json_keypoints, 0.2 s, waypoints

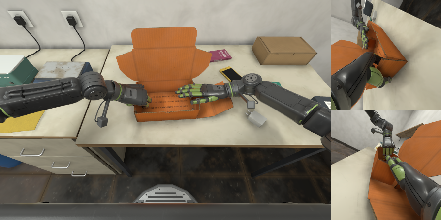R 459 -128 10, -13 51 -85, 13 86 49, 29, tips 56 104 74, 27 143 97, 4 154 102, -18 144 97, -40 122 86. L 465 105 28, 44 3 -90, -3 100 1, 16, tips 14 -27 125, 23 -59 124, 6 -58 123, -11 -48 62, -22 -42 51. Base. Head 0 55. Camera 93 0 517, 57 0 -82, 0 -100 0
{"right": {"points": [475.2, -189.4, 111.8, 455.9, -149.7, -2.5, 462.6, -107.3, 21.7], "thumb": [55.9, 104.1, 74.0], "index": [26.7, 143.1, 96.7], "middle": [4.3, 153.6, 102.1], "ring": [-17.7, 144.5, 97.2], "little": [-39.8, 122.2, 85.5]}, "left": {"points": [412.4, 102.2, 135.4, 464.4, 123.5, 27.8, 465.5, 87.1, 27.3], "thumb": [13.6, -27.0, 124.7], "index": [22.8, -58.9, 124.2], "middle": [6.1, -57.9, 123.1], "ring": [-11.3, -47.5, 61.6], "little": [-21.9, -41.9, 51.1]}, "base": [0.0, 0.0, 0.000], "head": [0.001, 0.960]}

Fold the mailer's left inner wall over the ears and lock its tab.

{"right": {"points": [476.1, -189.5, 107.2, 455.3, -150.7, -7.1, 462.4, -107.7, 17.0], "thumb": [54.6, 104.0, 74.2], "index": [26.6, 143.1, 96.6], "middle": [4.1, 153.1, 102.3], "ring": [-17.6, 144.0, 97.7], "little": [-40.2, 121.4, 86.6]}, "left": {"points": [413.2, 105.0, 138.4, 464.5, 127.6, 30.3, 465.8, 86.3, 30.2], "thumb": [13.7, -24.8, 124.6], "index": [22.7, -61.4, 124.1], "middle": [6.1, -60.8, 123.1], "ring": [-10.3, -47.5, 61.6], "little": [-21.7, -42.0, 51.1]}, "base": [0.0, 0.0, 0.001], "head": [-0.001, 0.958]}
